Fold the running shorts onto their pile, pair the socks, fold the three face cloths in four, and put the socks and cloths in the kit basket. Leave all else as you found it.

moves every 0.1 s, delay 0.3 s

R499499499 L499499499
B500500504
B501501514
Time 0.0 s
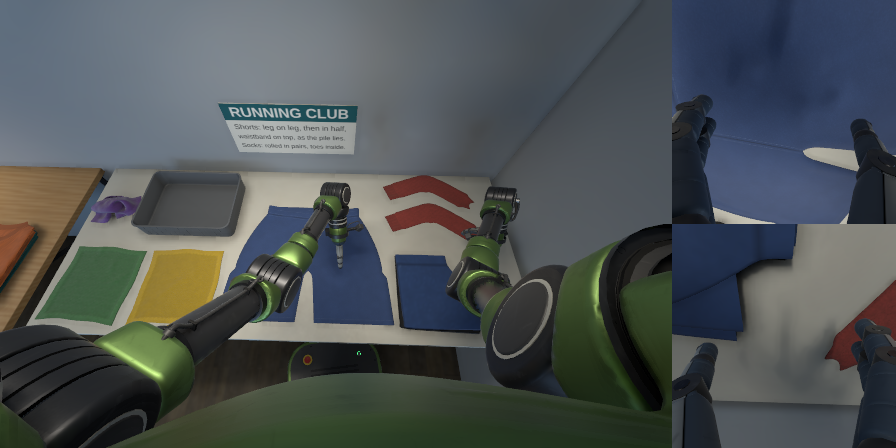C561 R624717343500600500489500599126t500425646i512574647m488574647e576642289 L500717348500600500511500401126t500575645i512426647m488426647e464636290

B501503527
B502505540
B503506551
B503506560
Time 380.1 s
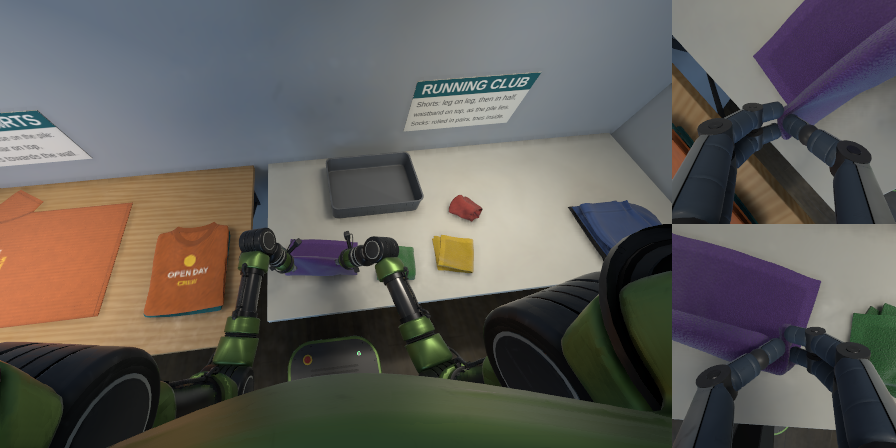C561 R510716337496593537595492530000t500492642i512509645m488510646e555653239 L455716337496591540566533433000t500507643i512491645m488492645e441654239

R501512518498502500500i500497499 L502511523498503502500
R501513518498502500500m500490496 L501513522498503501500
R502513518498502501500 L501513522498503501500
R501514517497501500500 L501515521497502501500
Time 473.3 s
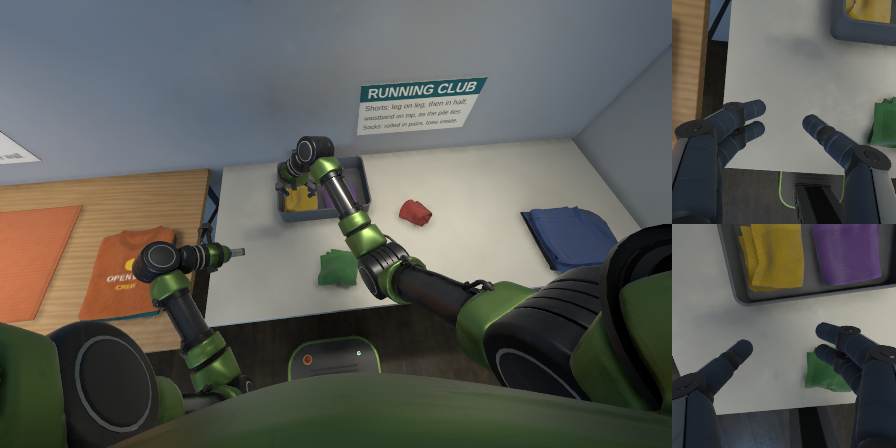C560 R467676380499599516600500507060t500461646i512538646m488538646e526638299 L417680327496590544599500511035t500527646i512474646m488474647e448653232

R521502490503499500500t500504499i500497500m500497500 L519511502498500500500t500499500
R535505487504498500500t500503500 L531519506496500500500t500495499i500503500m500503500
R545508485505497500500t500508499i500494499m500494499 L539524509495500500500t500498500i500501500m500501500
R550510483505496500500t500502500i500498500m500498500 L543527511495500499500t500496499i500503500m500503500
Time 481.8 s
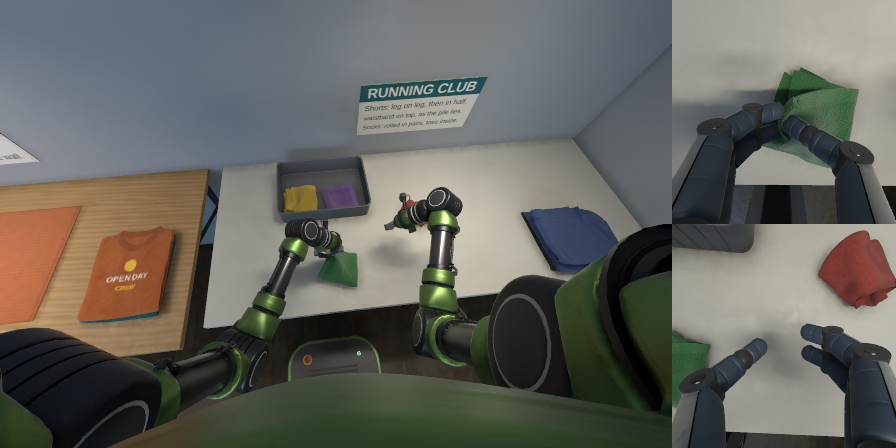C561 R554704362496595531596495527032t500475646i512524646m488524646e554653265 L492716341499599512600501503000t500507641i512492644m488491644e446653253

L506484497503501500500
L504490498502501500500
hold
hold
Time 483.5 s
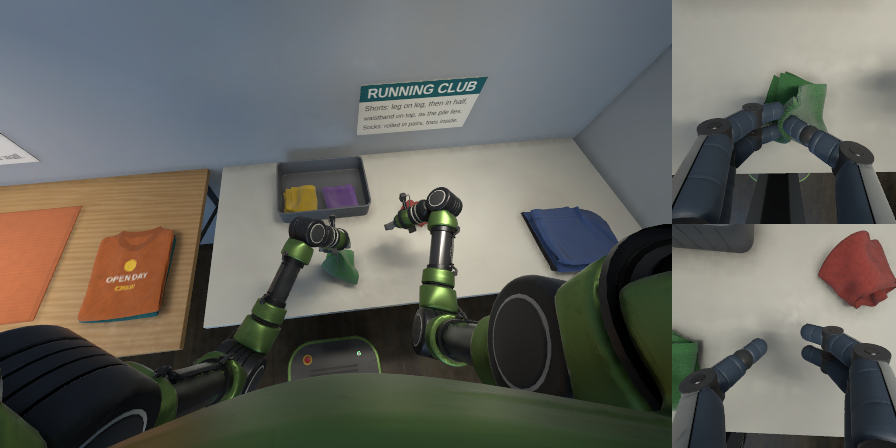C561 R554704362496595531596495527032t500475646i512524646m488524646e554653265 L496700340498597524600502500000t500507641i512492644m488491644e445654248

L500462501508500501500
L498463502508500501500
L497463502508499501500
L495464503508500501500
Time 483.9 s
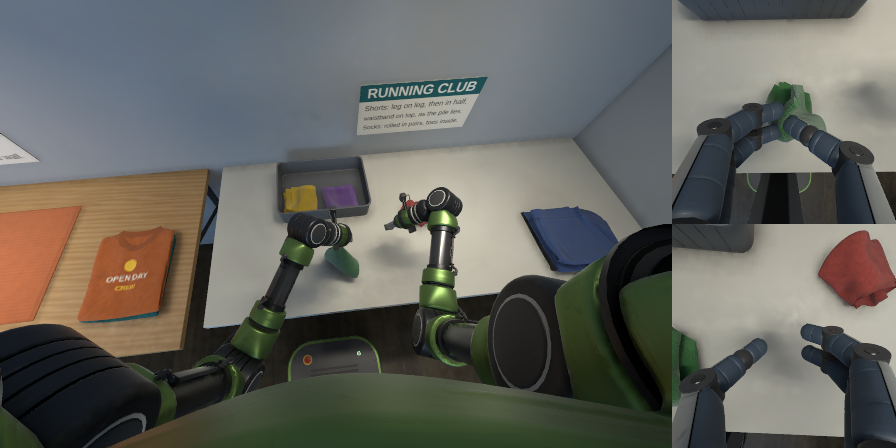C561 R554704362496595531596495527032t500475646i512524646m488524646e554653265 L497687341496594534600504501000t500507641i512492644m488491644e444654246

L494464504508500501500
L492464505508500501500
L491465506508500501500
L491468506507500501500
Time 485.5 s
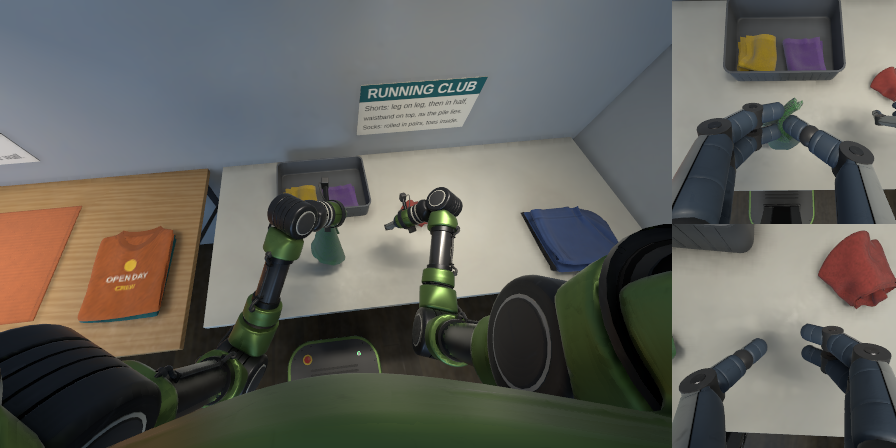C561 R554704362496595531596495527032t500475646i512524646m488524646e554653265 L492655346494583556600506502000t500507641i512492644m488492644e446653249

hold
hold
hold
hold
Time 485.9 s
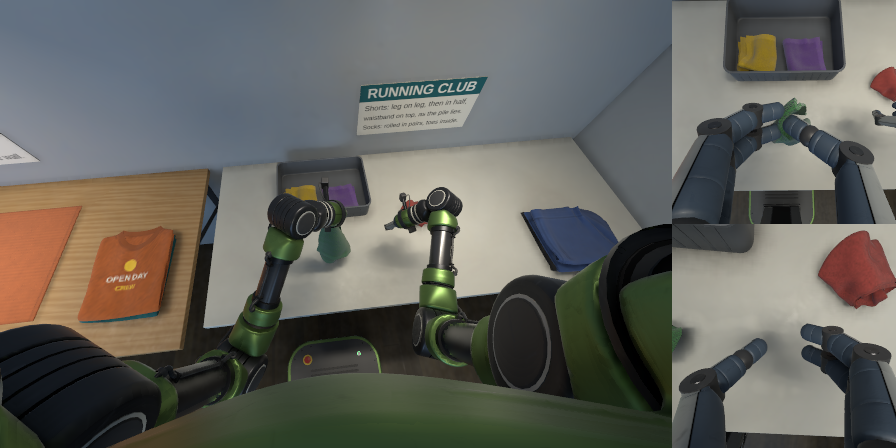C561 R554704362496595531596495527032t500475646i512524646m488524646e554653265 L492655346494583556600506502000t500507641i512492644m488492644e446653249

hold
hold
hold
hold
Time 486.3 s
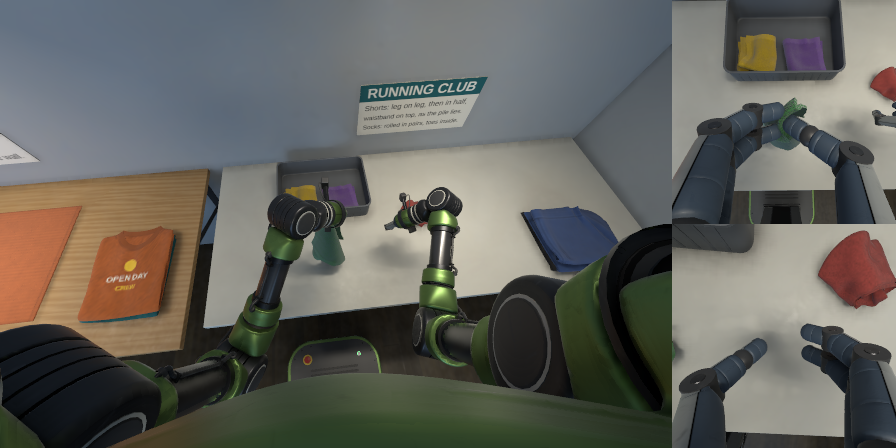C561 R554704362496595531596495527032t500475646i512524646m488524646e554653265 L492655346494583556600506502000t500507641i512492644m488492644e446653249

hold
hold
hold
hold
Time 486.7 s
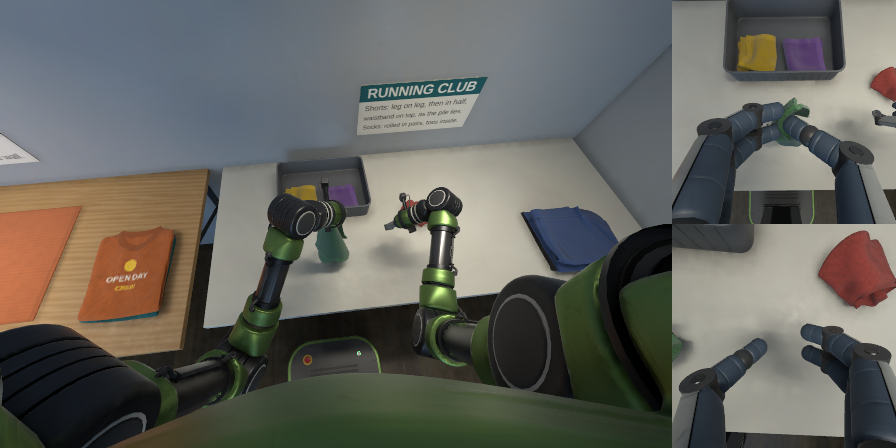C561 R554704362496595531596495527032t500475646i512524646m488524646e554653265 L492655346494583556600506502000t500507641i512492644m488492644e446653249

hold
hold
hold
hold
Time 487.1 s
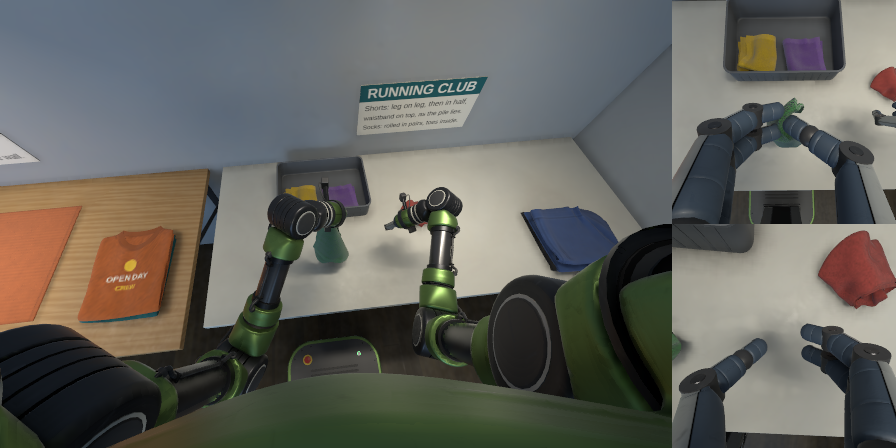C561 R554704362496595531596495527032t500475646i512524646m488524646e554653265 L492655346494583556600506502000t500507641i512492644m488492644e446653249

hold
hold
hold
hold
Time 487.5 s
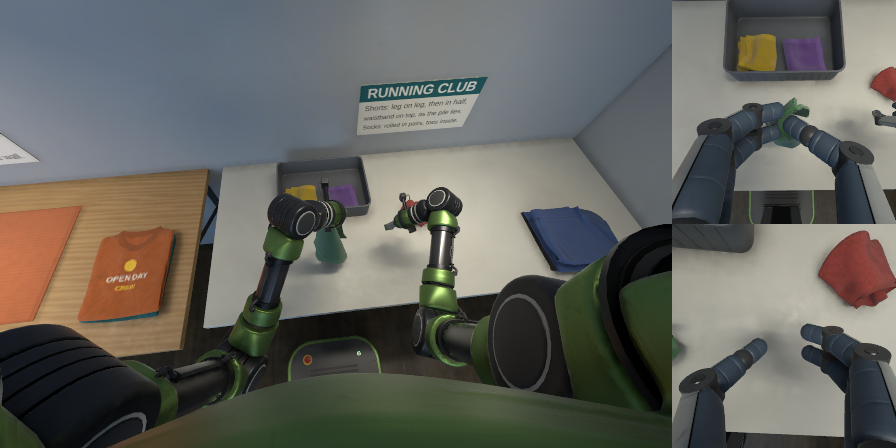C561 R554704362496595531596495527032t500475646i512524646m488524646e554653265 L492655346494583556600506502000t500507641i512492644m488492644e446653249

hold
hold
hold
hold
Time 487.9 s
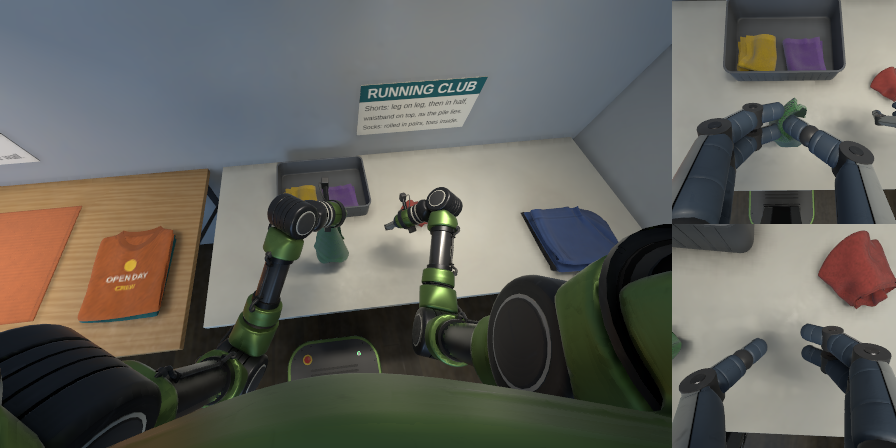C561 R554704362496595531596495527032t500475646i512524646m488524646e554653265 L492655346494583556600506502000t500507641i512492644m488492644e446653249

hold
hold
hold
hold
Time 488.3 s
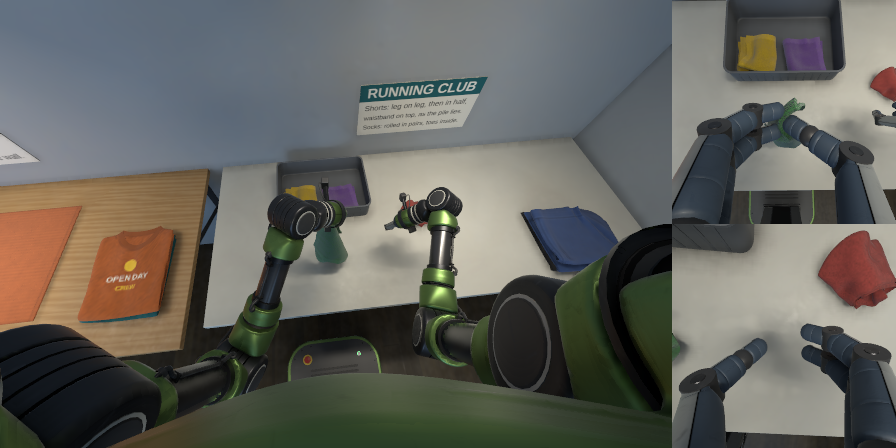C561 R554704362496595531596495527032t500475646i512524646m488524646e554653265 L492655346494583556600506502000t500507641i512492644m488492644e446653249

hold
hold
hold
hold
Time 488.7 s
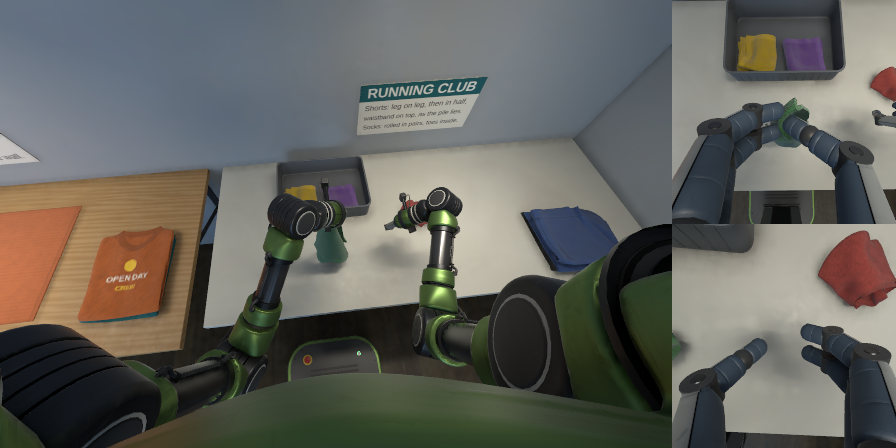C561 R554704362496595531596495527032t500475646i512524646m488524646e554653265 L492655346494583556600506502000t500507641i512492644m488492644e446653249

hold
hold
hold
hold
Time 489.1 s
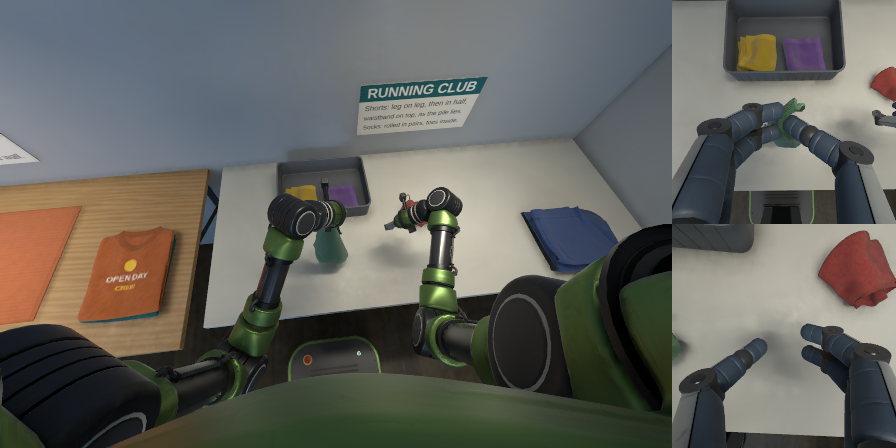C561 R554704362496595531596495527032t500475646i512524646m488524646e554653265 L492655346494583556600506502000t500507641i512492644m488492644e446653249

hold
hold
hold
hold
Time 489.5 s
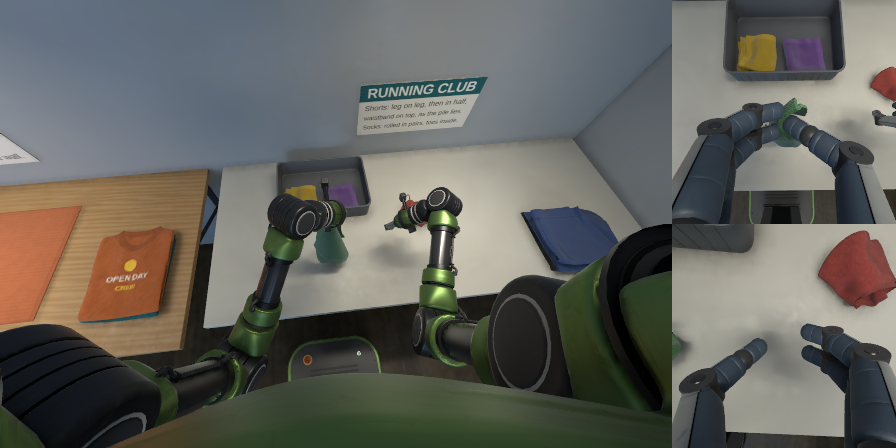C561 R554704362496595531596495527032t500475646i512524646m488524646e554653265 L492655346494583556600506502000t500507641i512492644m488492644e446653249

hold
hold
hold
hold
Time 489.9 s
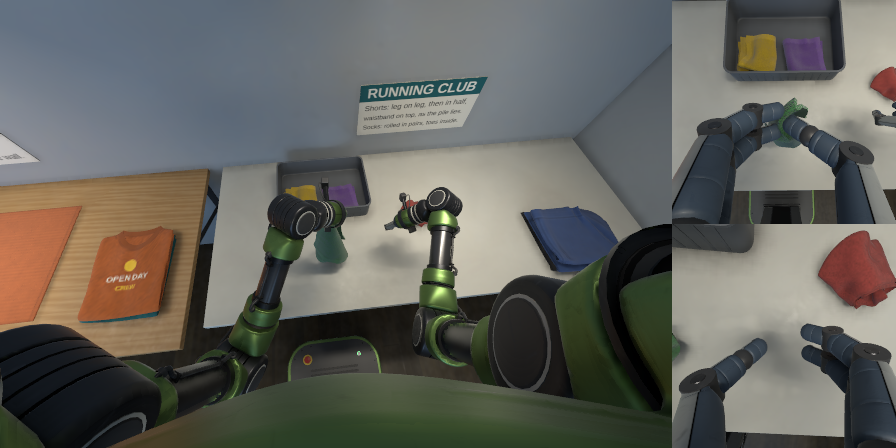C561 R554704362496595531596495527032t500475646i512524646m488524646e554653265 L492655346494583556600506502000t500507641i512492644m488492644e446653249

hold
hold
hold
hold
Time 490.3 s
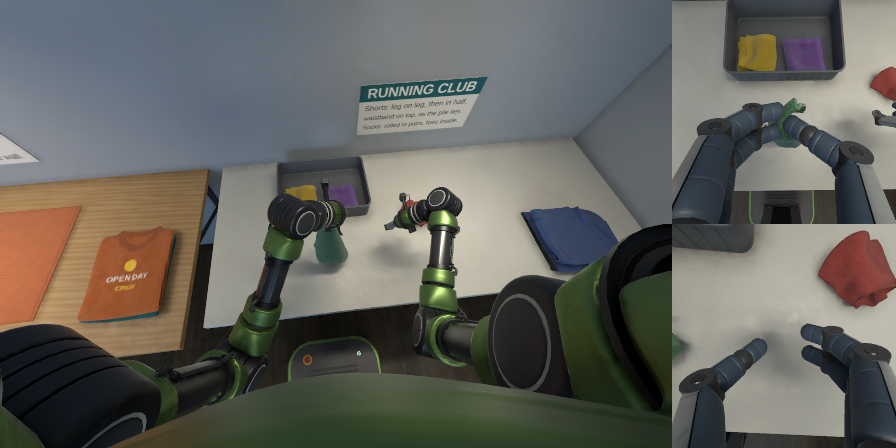C561 R554704362496595531596495527032t500475646i512524646m488524646e554653265 L492655346494583556600506502000t500507641i512492644m488492644e446653249

hold
hold
hold
hold
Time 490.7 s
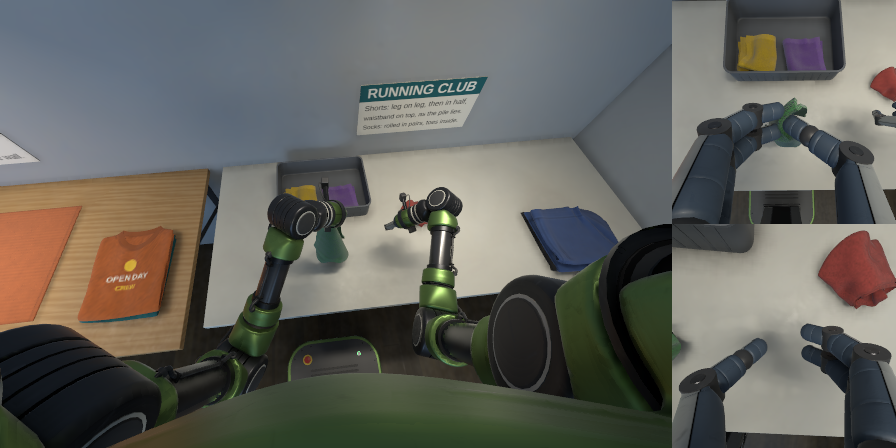C561 R554704362496595531596495527032t500475646i512524646m488524646e554653265 L492655346494583556600506502000t500507641i512492644m488492644e446653249

hold
hold
hold
hold
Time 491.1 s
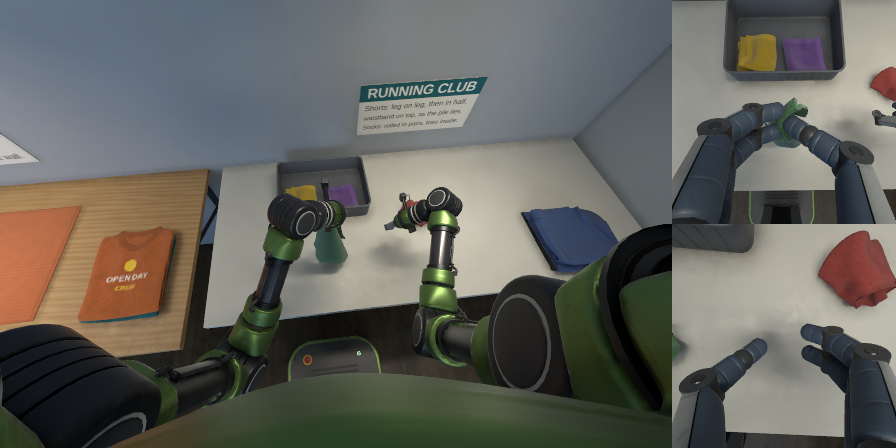C561 R554704362496595531596495527032t500475646i512524646m488524646e554653265 L492655346494583556600506502000t500507641i512492644m488492644e446653249

hold
hold
hold
R495499498502496501500
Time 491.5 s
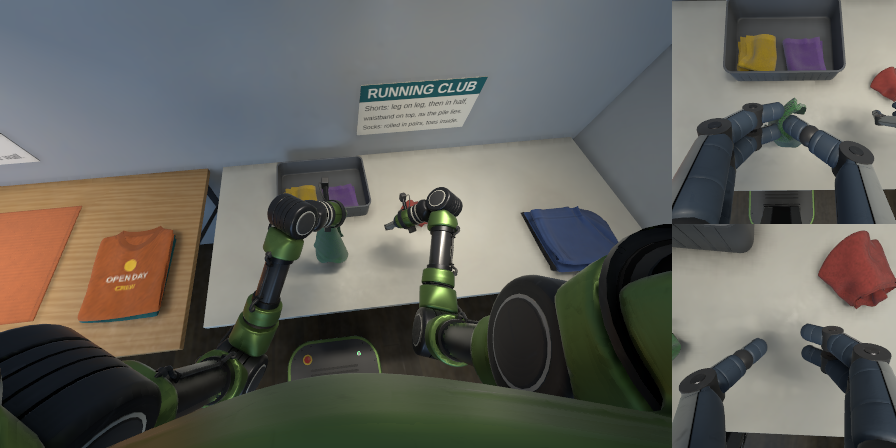C561 R554704362496595531596495527032t500475646i512524646m488524646e554653265 L492655346494583556600506502000t500507641i512492644m488492644e446653249

R489500496505493502500
R482501494507488504500
R477501493509485506500
R474502493510483507500
R473502493511483508500
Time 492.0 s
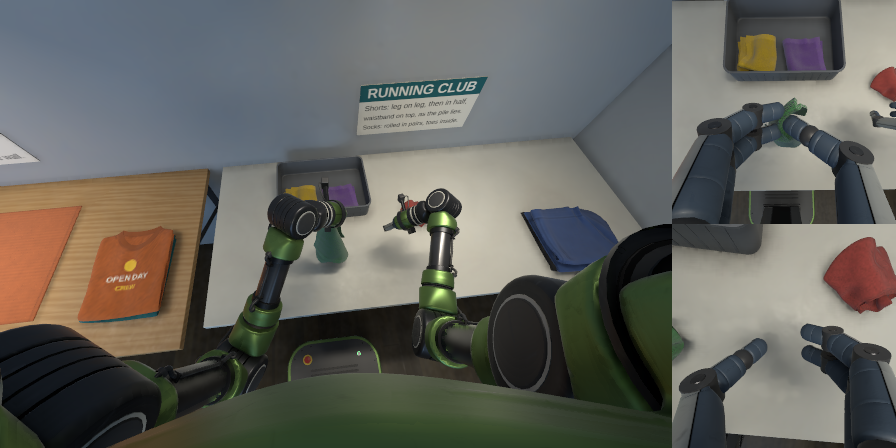C561 R552704362493594534595496532032t500475646i512524646m488524646e554653264 L492655346494583556600506502000t500507641i512492644m488492644e446653249

R473502493511483508500
R473502493511483509500
R473503493510483510500
R473503493510484510500t500499500i500501500
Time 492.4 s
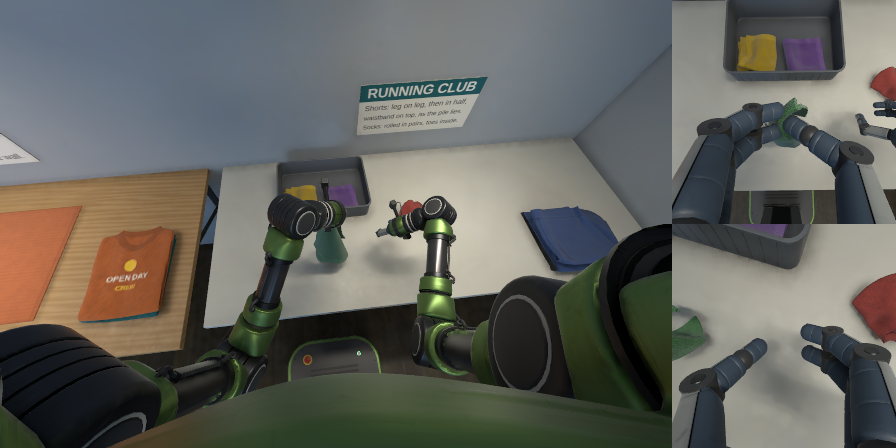C561 R543705360478588542587498550032t500475646i512524646m488524646e553653261 L492655346494583556600506502000t500507641i512492644m488492644e446653249

R473503493511485510500
R472503493511485511500
R472502493511485512500
R472502494510485512500
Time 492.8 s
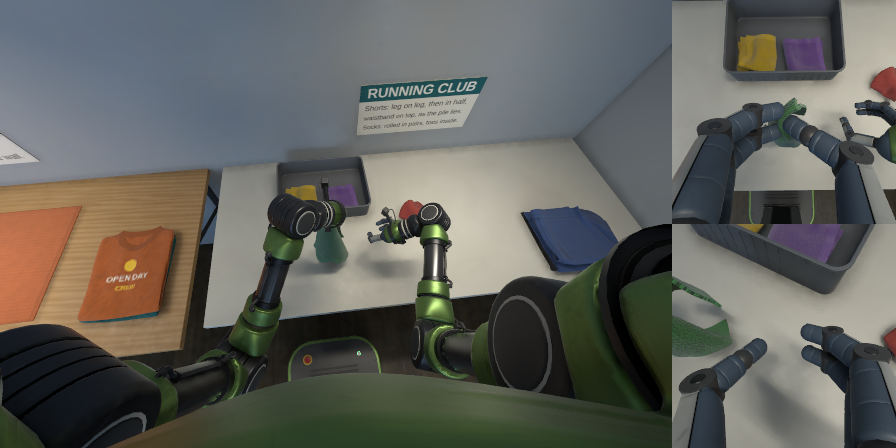C561 R533706358459578546575500566032t500475646i512524646m488524646e553654259 L492655346494583556600506502000t500507641i512492644m488492644e446653249

R471503494510486513500
R471503494510486513500m500501500
R473503494509488513500
R476502494507489512500
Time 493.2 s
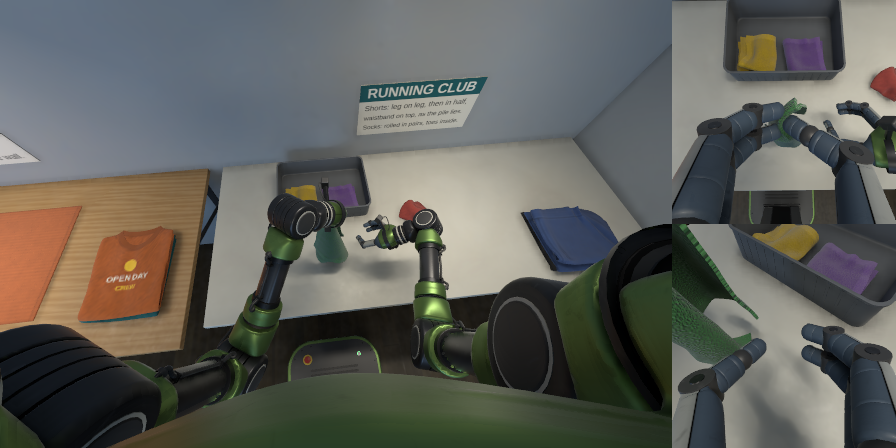C561 R522707356440565547561500579033t500474646i512525646m488524646e552654260 L492655346494583556600506502000t500507641i512492644m488492644e446653249

R481502495505492510500
R486501496504494507500
R492500497503496504500
R496500498501498502500
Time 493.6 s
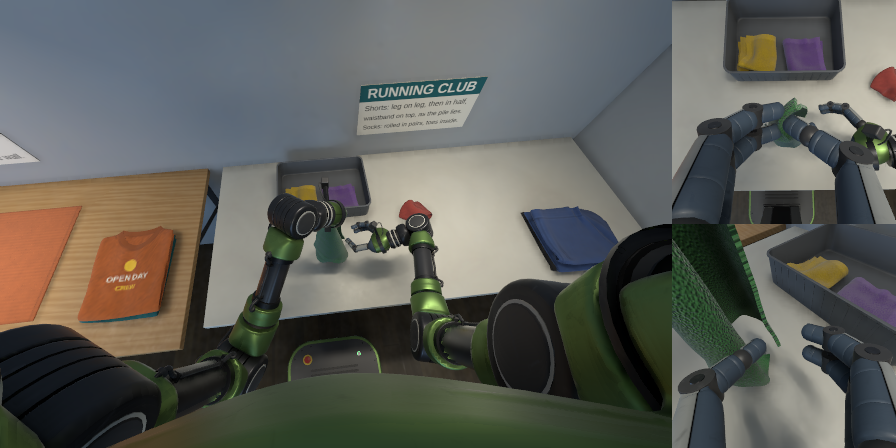C561 R512708354424549543549500587034t500474646i512525646m488525646e553653264 L492655346494583556600506502000t500507641i512492644m488492644e446653249

hold
hold
hold
hold
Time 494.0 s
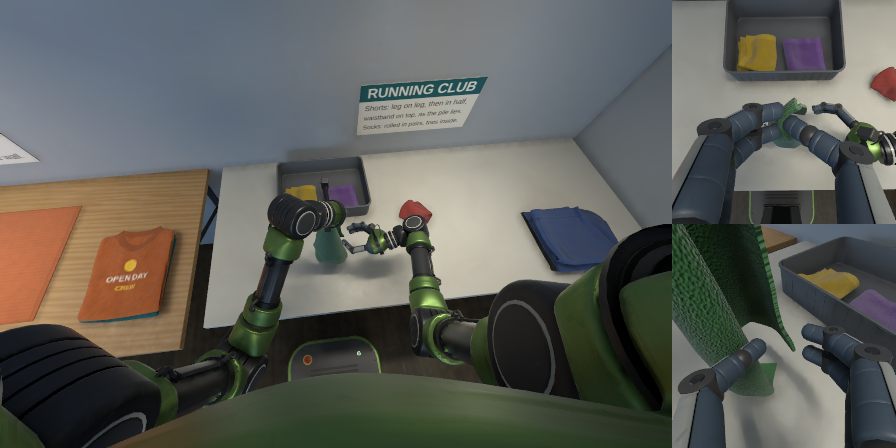C561 R510708353420544541545500589034t500474646i512525646m488525646e553653266 L492655346494583556600506502000t500507641i512492644m488492644e446653249

hold
hold
hold
hold
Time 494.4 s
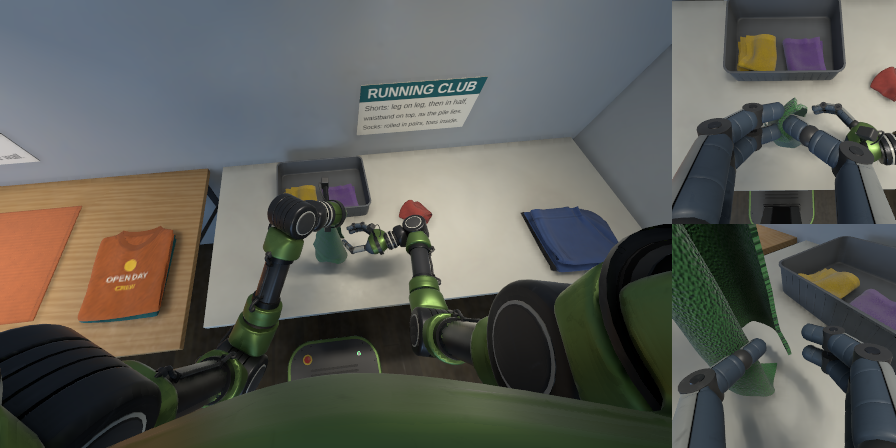C561 R510708353420544540545500589034t500474646i512525646m488525646e553653266 L492655346494583556600506502000t500507641i512492644m488492644e446653249

hold
hold
hold
hold
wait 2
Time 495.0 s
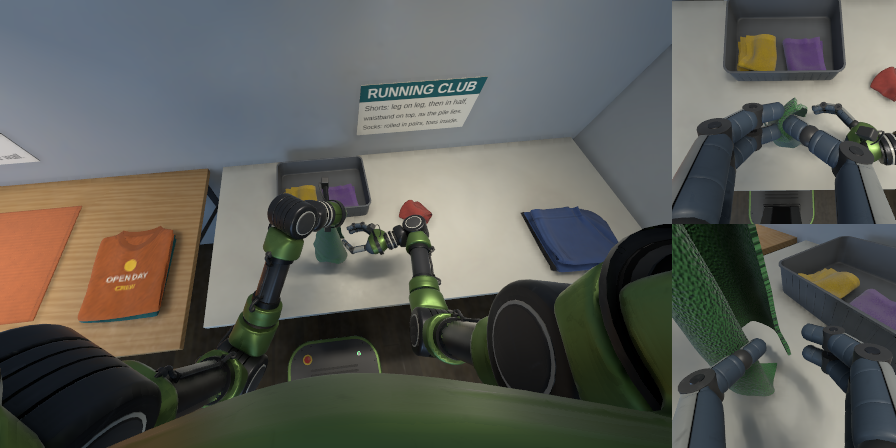C561 R510708353420544540545500589034t500474646i512525646m488525646e553653266 L492655346494583556600506502000t500507641i512492644m488492644e446653249

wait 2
R496500500t500501500i500499500m500499500
R492502501i500501500m500501500
R487504502t500505498i500497499m500497499
R485505502t500503500i500497500m500497500
R485505502t500506498i500496499m500496499
R488503501t500515495i500489497m500489497
R492502501t500503500i500498500m500498500
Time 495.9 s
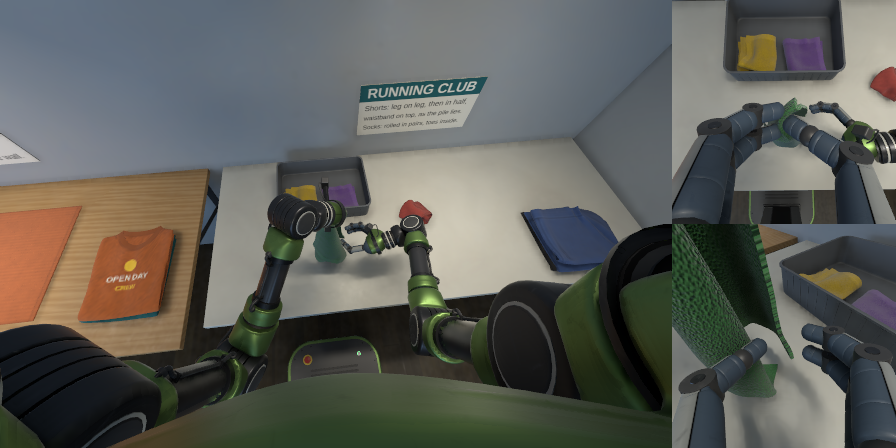C561 R507709354420544540545500589032t500476645i512525646m488525646e552653267 L492655346494583556600506502000t500507641i512492644m488492644e446653249

Rt500508498i500493499m500493499
Rt500491503i500504502m500504502
R500499499t500495502i500501501m500501501
Ri500502502
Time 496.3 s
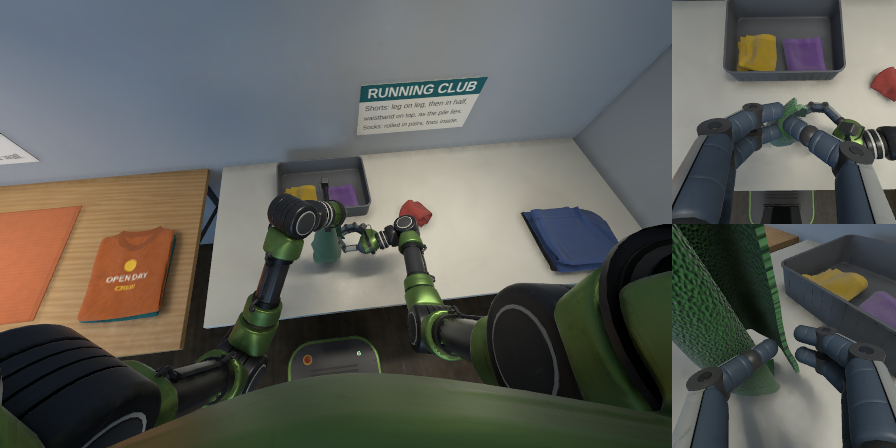C561 R503710355420544540545500589013t500487642i512517644m488517645e552652268 L492655346494583556600506502000t500507641i512492644m488492644e446653249

Rt500501501i500498501m500498501
Rt500510497i500492498m500492498
Rt500522490i500482493m500483494
Rt500526486i500479491m500479491
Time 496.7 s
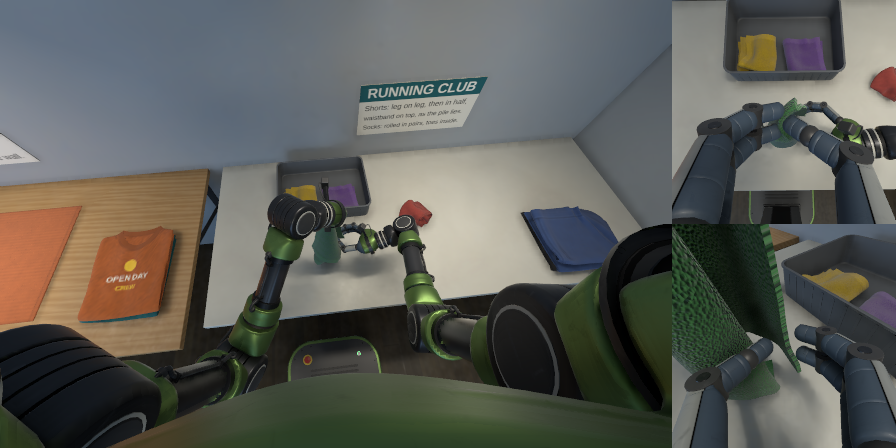C561 R503711355420544540545500589021t500481645i512519646m488518646e552652269 L492655346494583556600506502000t500507641i512492644m488492644e446653249

Rt500517491i500486494m500486494
Rt500512495i500490496m500489496
Rt500514493i500488495m500487495
Rt500519489i500483492m500483492
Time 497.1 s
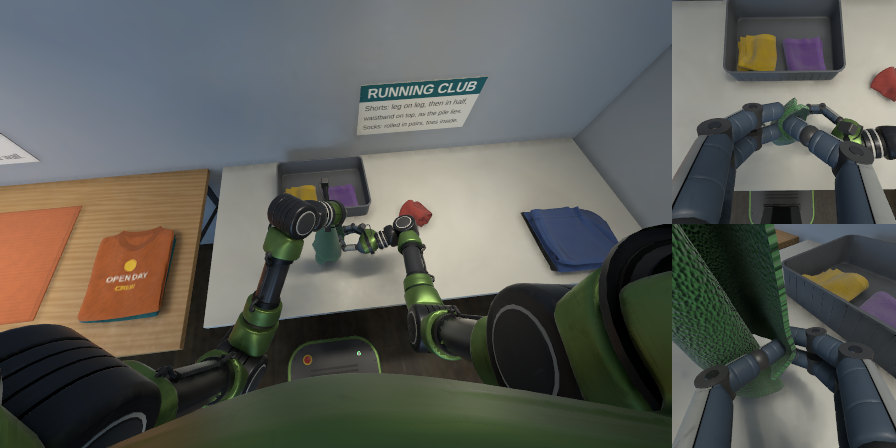C561 R503711355420544540545500589000t500494640i512508643m488509643e552652268 L492655346494583556600506502000t500507641i512492644m488492644e446653249

R499499500t500520488i500482491m500481491
hold
Rt500520488i500482491
hold
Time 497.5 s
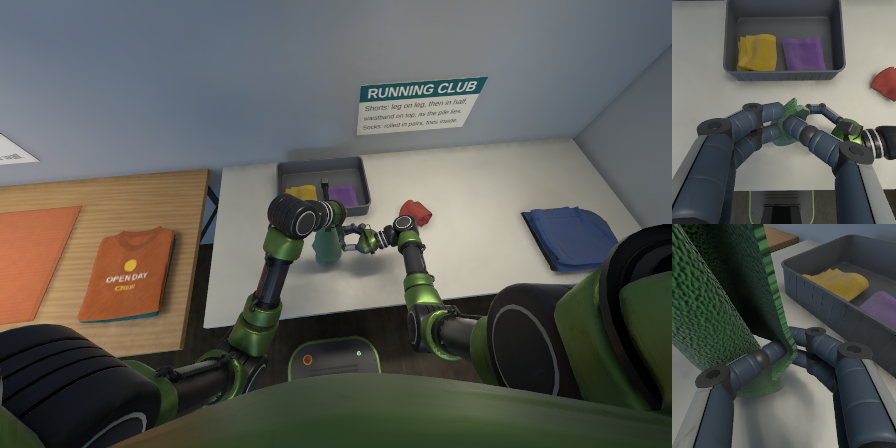C561 R503711355420544540545500589000t500494641i512508644m488509644e552652268 L492655346494583556600506502000t500507641i512492644m488492644e446653249

hold
hold
hold
hold
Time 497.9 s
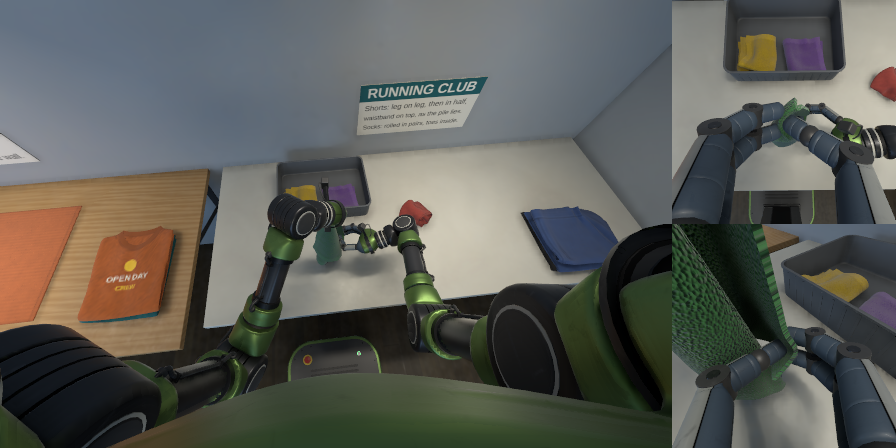C561 R502710355420544540545500589000t500494640i512508644m488508644e552652269 L492655346494583556600506502000t500507641i512492644m488492644e446653249

hold
hold
hold
hold
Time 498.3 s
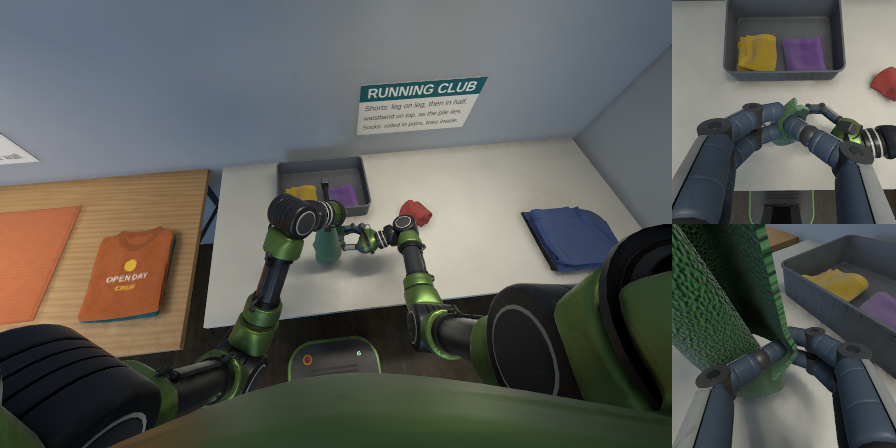C561 R502710355420544540545500589000t500494641i512508644m488508644e552652269 L492655346494583556600506502000t500507641i512492644m488492644e446653249

hold
hold
hold
hold
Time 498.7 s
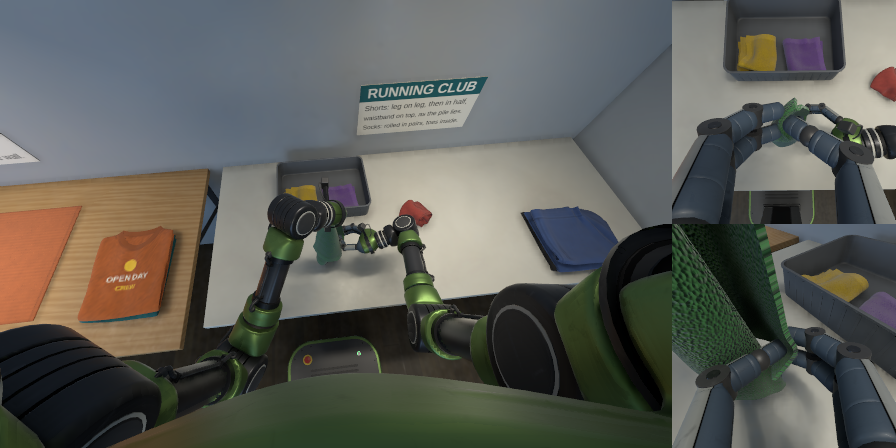C561 R502710355420544540545500589000t500494641i512508644m488508644e552652269 L492655346494583556600506502000t500507641i512492644m488492644e446653249

hold
R501495500502501497500 L494499500
R504491502503501494500 L487500502500501501500
R506484504504501491500 L478501504500502502500
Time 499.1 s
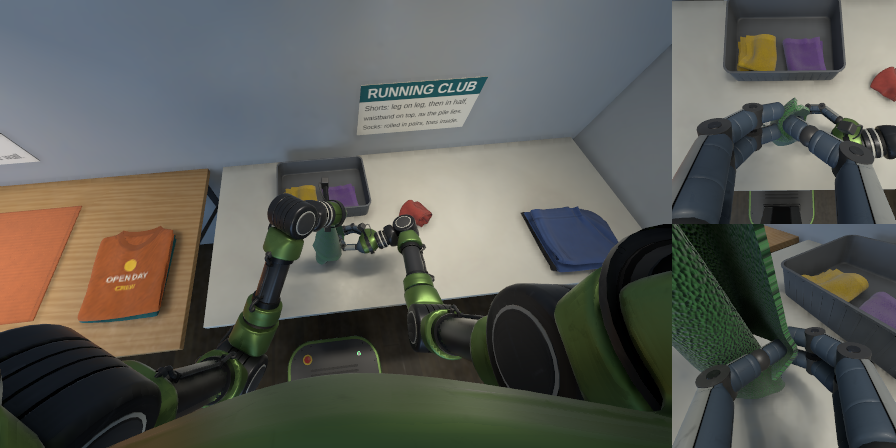C561 R502710355420544540545500589000t500494641i512508644m488508644e552652269 L492655346494583556600506502000t500507641i512492644m488492644e446653249

R508480506505501488500 L472503506499503502500
R508477507506502486500 L470504508499503502500
R508476508506502486500 L470505509498503502500
R506476508505503486500 L471505510499503503500
